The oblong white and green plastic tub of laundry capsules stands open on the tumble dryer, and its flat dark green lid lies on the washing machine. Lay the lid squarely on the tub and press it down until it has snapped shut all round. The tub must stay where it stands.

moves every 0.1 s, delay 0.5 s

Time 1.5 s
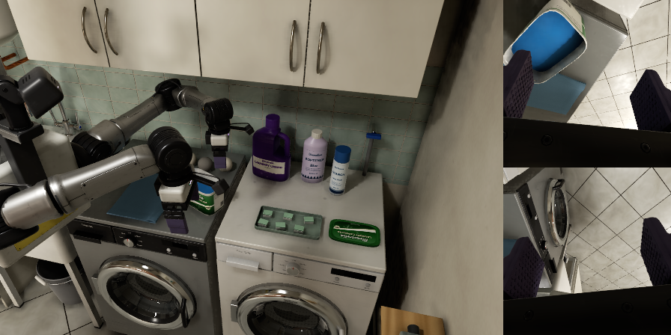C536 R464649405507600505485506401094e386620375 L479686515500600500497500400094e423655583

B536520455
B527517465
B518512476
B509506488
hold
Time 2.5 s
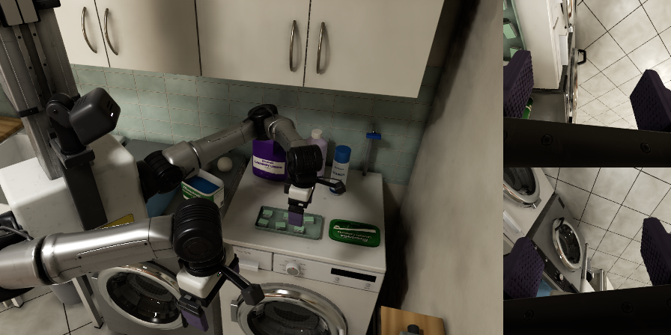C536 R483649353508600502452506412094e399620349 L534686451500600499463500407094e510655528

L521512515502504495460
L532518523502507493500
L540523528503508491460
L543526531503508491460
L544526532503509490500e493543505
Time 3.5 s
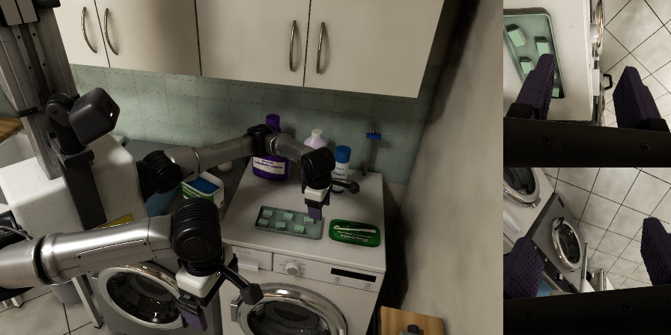C536 R482649353508600502452506412094e399620349 L556699467516599503450511414049e508680532

L539535528503506492500
L536538526502505494500
L534541523502504495500
L531541521501503495500
L527538519501503496500
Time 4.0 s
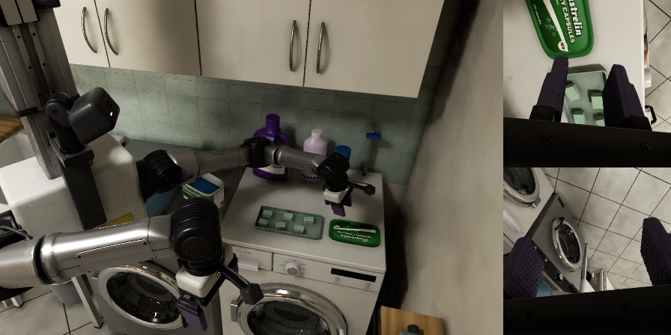C536 R482649353508600502452506412094e399620349 L576712483531595505441523422036e504689534

L520529515
L514519510500501498500
L508510505
hold
hold
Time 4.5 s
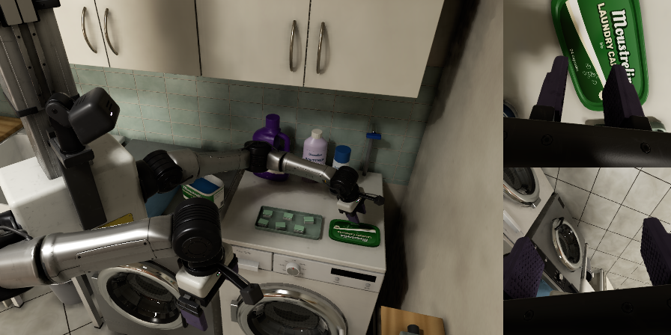C536 R482649353508600502452506412094e399620349 L594734496540592505438531428036e504693533

hold
hold
L503504494
L505508490
L505509490
L503509493
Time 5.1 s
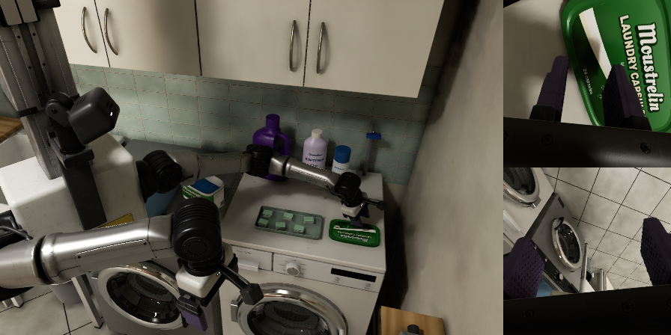C536 R482649353508600502452506412094e399620349 L599741500542591505437533429036e505695530

L501509496
L500508497
L498504491
L495502482
L492501474
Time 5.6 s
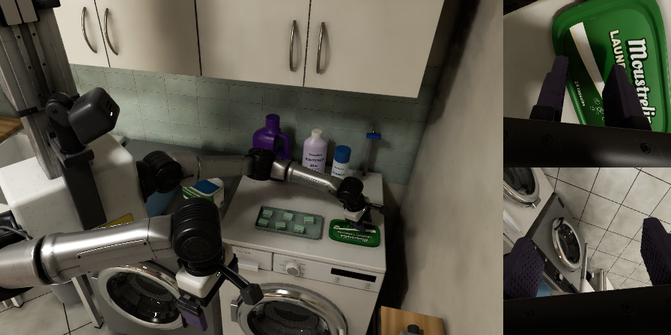C536 R482649353508600502452506412094e399620349 L601745496542591505437533429036e507698526

L491501469
L491501467
L491501467
L491501468
L491501470e502513485
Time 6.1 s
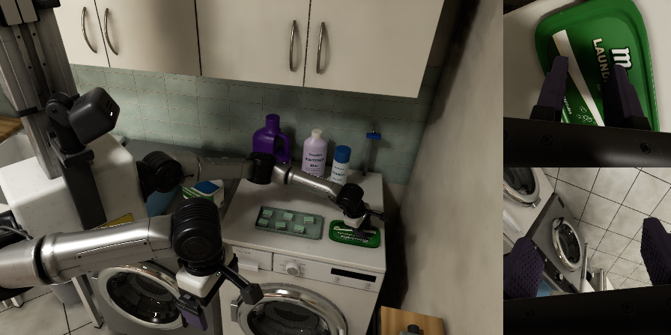C536 R482649353508600502452506412094e399620349 L600747490542591505437533429035e507700525

L493501475
L495501483
L498501492
L499501497
hold
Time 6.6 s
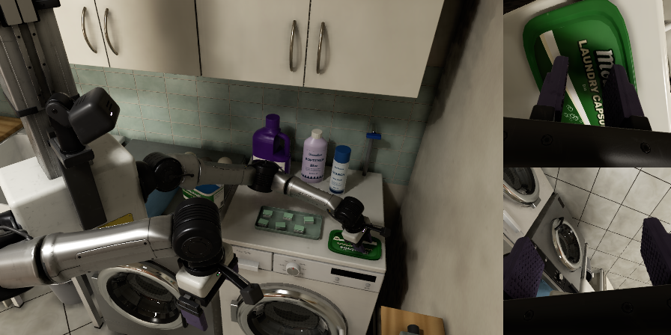C536 R482649353508600502452506412094e399620349 L595747471542591505437533429035e509706517

hold
L503496507
L505492514
L508493520
L508499521
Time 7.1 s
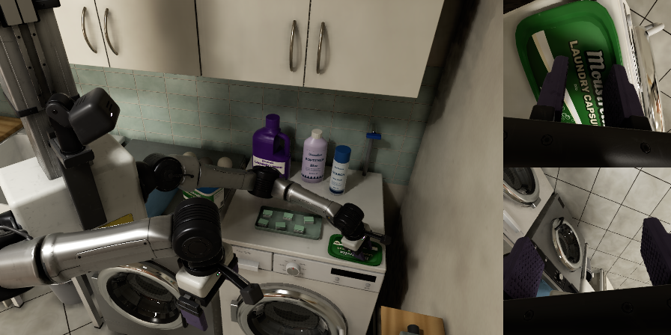C536 R482649353508600502452506412094e399620349 L594747467542591505437533429035e510707514

L505507514
L502509505
L499507495
L497503489
L495503484
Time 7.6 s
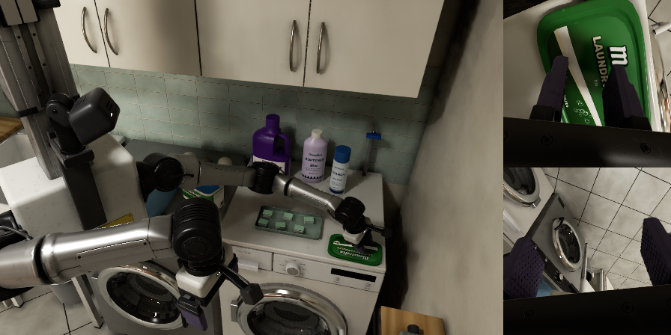C536 R482649353508600502452506412094e399620349 L596745474542591505437533429036e509704518

L494503483
L495503485
L496502488
hold
L499503498
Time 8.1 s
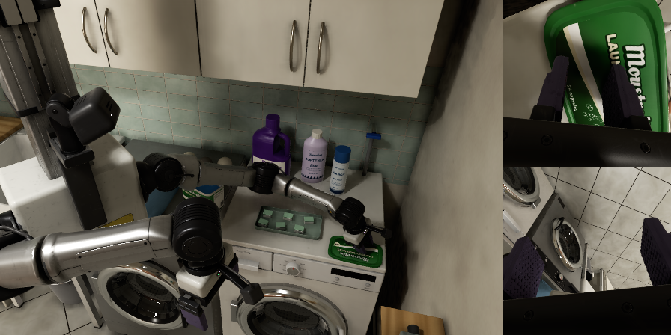C536 R482649353508600502452506412094e399620349 L596747473542591505437533429035e509705517

hold
hold
L498496498504498498500
L497491495508497496500
L496486491513494493500
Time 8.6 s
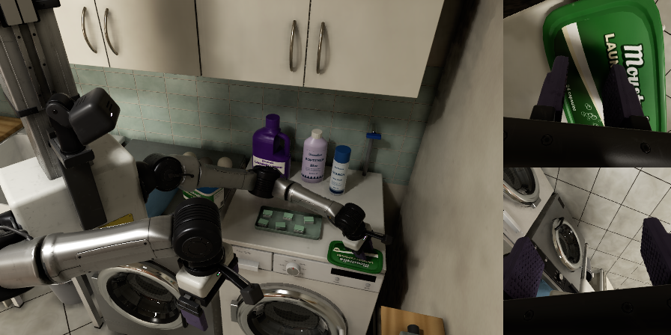C536 R482649353508600502452506412094e399620349 L595747467542591505437533429035e510707514

L494485488518492491500
L491490484521490490500e508503474
L489496482522489490500e509501470
L489498482522490490500e509498468
L490498483520491490500e510492469
L490499483520491490500e512486467
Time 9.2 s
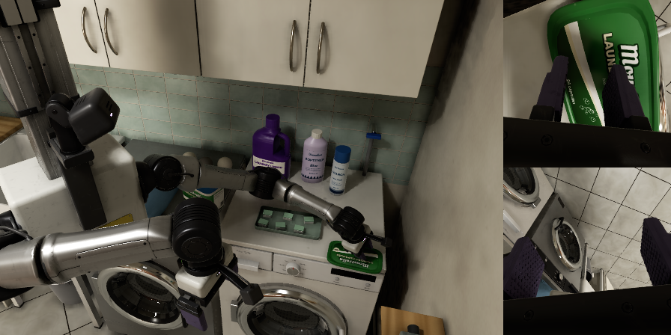C536 R482649353508600502452506412094e399620349 L594744465546587517443544431036e511707511

L489498483521490490500e512484463
L489498484519491491500e509487462
L491498486516493493500e504492467
L493499490512494495500e502495473
L495499493509496496500e502495479
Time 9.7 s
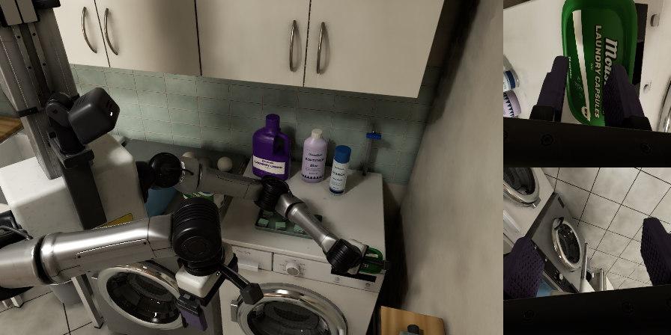C536 R482649353508600502452506412094e399620349 L588741455553560560468580449036e518704492

L497499496505498498500e501495489
hold
hold
L500501500500500500500
hold
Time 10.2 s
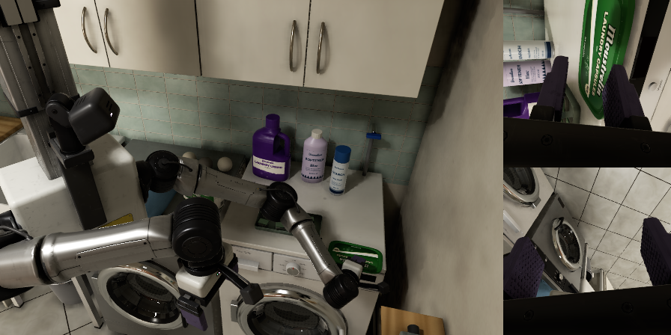C536 R482649353508600502452506412094e399620349 L583740447549531581485595472036e521699476

L500502500501500500494
L499506500503498499500e499500492
L499511500507497497500e498501483
L499517499511495495500e494507471
L499521500513494494500e490513463
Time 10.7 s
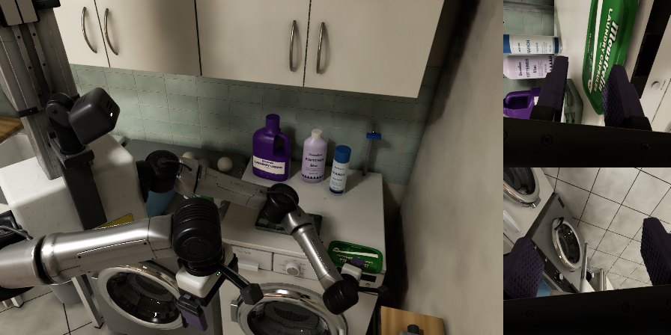C536 R482649353508600502452506412094e399620349 L583739447549528583487596475036e521699475

L499519502512495494500e488516466
L501515506510496495500e488515472
L503510512506497496500e493508485
L505505515503498498500e498502497
L506502516e503497505
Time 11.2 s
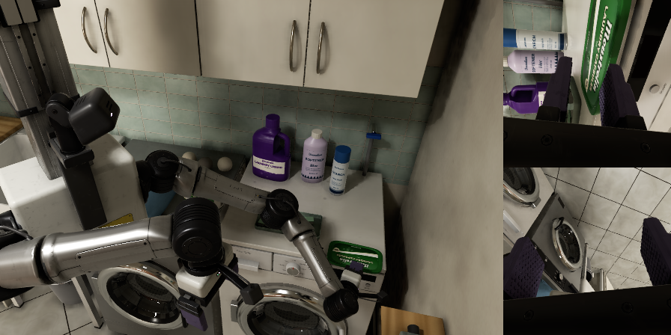C536 R482649353508600502452506412094e399620349 L583744447546518587492598484030e520700467

L505501514500500500470e504495508
L503500508e503496505
hold
hold
hold
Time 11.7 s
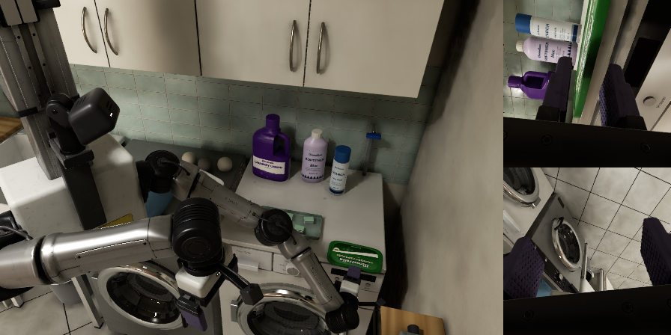C536 R482649353508600502452506412094e399620349 L584751451540500592500600500030e516706456

hold
hold
hold
hold
hold
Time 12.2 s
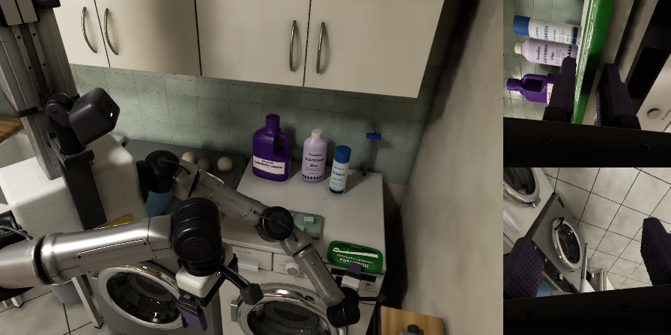C536 R482649353508600502452506412094e399620349 L585751455540500592500600500018e517705458

hold
L500498500
L499490500500502500500
L498479500500505500500e514471520
L497466497499509501500e519455524
L494458493498513502500e518447527
L490455490497516502500e514450530
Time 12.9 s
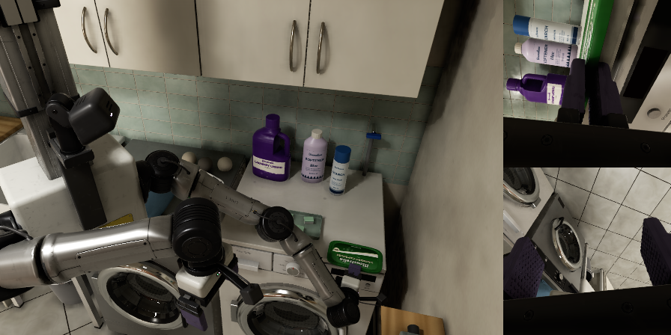C536 R482649353508600502452506412094e399620349 L585751455540500592500600500009e517705458

L487455488497517503500e509457531
L487454485497519503500
L488454484496519503500
L490459486497517502500
L491465488498514502500
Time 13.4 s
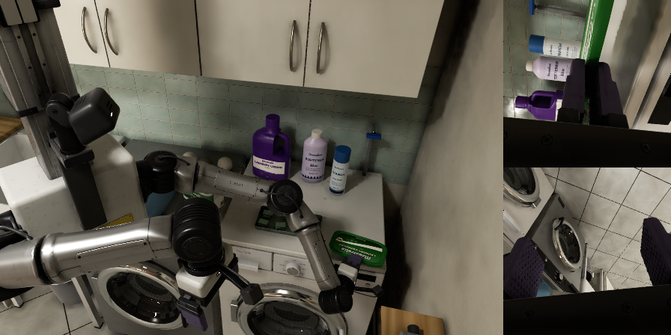C536 R482649353508600502452506412094e399620349 L582733452557504582498600497009e525682472

L493474491498511502500
L496482494498508501500
L498491497
hold
hold
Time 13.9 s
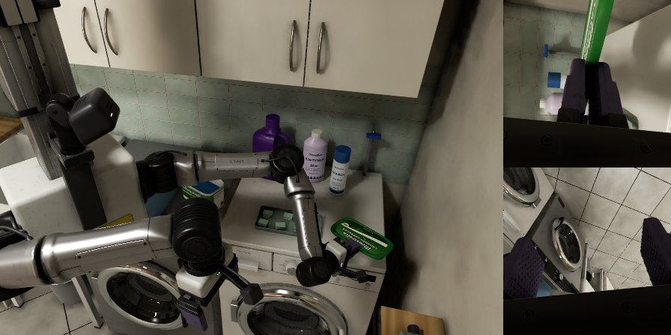C536 R482649353508600502452506412094e399620349 L576713445578511561492599493009e526668485

hold
B499499500
B497498501
B492494502
B486489504
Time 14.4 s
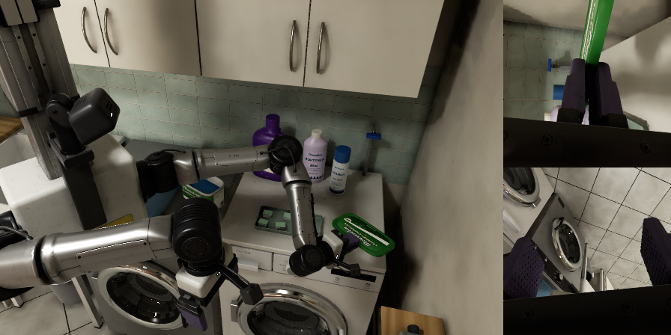C536 R482649353508600502452506412094e399620349 L574706443584513553489599491009e525664491

B478484506
B472480507
B467476508
B462473510
B457470511
B453467512
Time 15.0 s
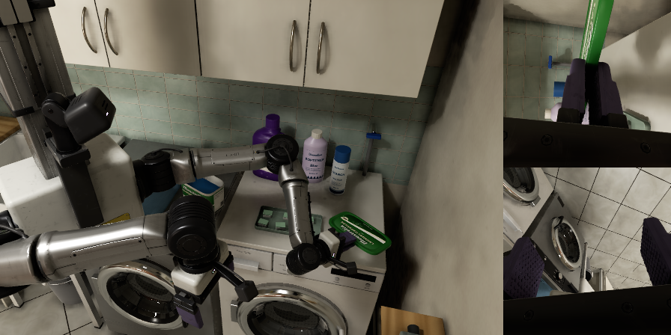C536 R479649355508600502453506412094e396620350 L571706445583513554490599491009e521664493

B449465513
B445463514
B442462515
B440462515
B439462515
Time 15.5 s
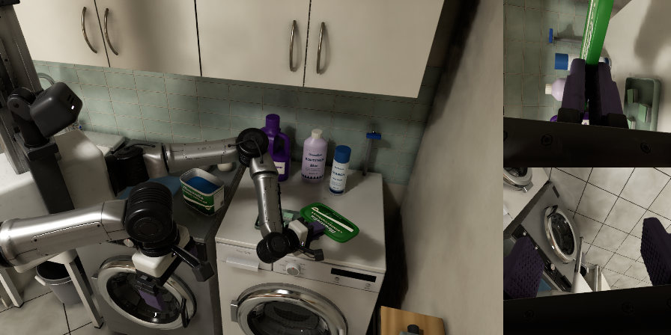C536 R460649364508600502456506410094e377620356 L549706457581513556490599491009e497664503

B439463515
B439464515
B441466514
B443468514
B445470513
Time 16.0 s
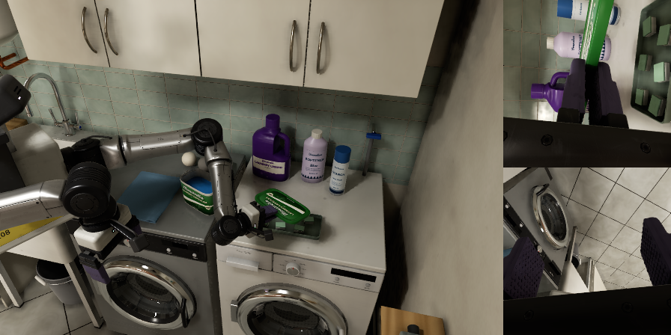C536 R430649379507600503461506408094e347620367 L513706477578514561490599491009e459664520

B448473512
B453476511
B458478510
B463481509
B469485508
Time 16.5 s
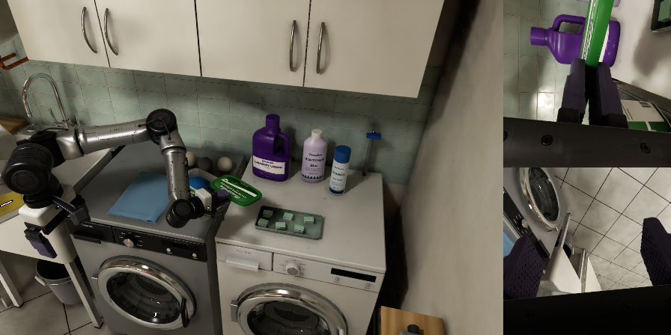C536 R397649394507600503466506406094e316620378 L475706497575514565491599490009e419664537

B476489506
B483492504
B490495502
hold
hold
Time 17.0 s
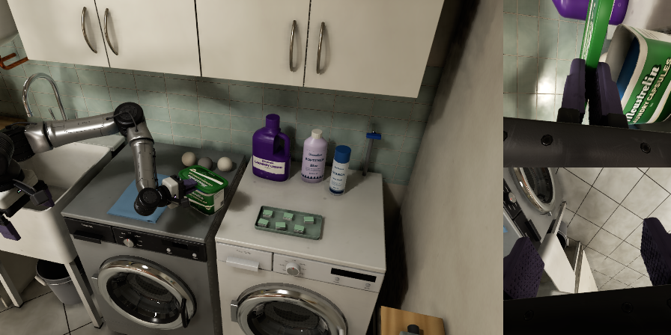C536 R373649406507600504470506405094e292620386 L447706511572514568491599490009e390664549

hold
hold
hold
hold
hold
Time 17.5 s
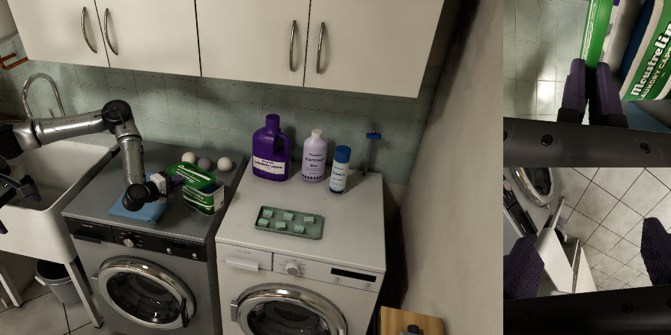C536 R366649410507600504471506405094e285620389 L438706516571514569491599490009e380664553

L506507509498500502500
L512514517496499504500
L513515519495499504500
L511512515496500503500
L507507509
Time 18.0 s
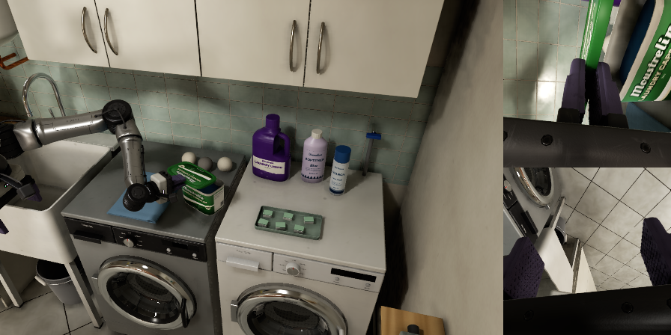C536 R366649410507600504471506405094e285620389 L438706516571513569491599490009e380664553

L502502503499500501500
L500500500
hold
L500500501
L503502505
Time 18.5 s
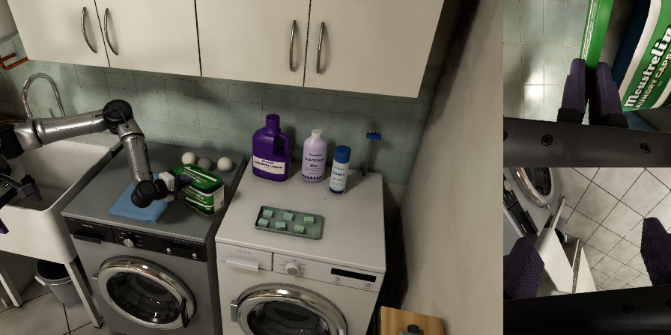C536 R366649410507600504471506405094e285620389 L443712523570521568486598483009e378666557

L505505509
L506508510
L505510508
L502509505
L500507501
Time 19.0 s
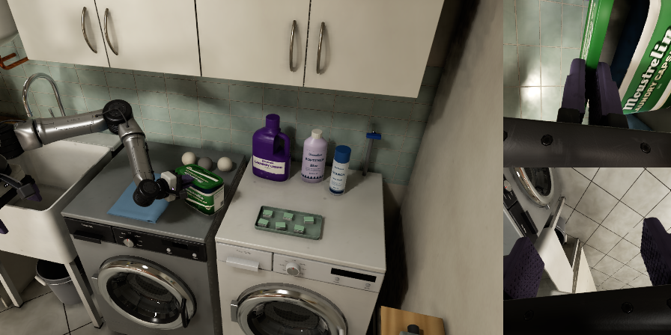C536 R366649410507600504471506405094e285620389 L444712524570523568486597483009e378666558

L499504498
L498502496500500500510
L498501497500500500507
hold
hold
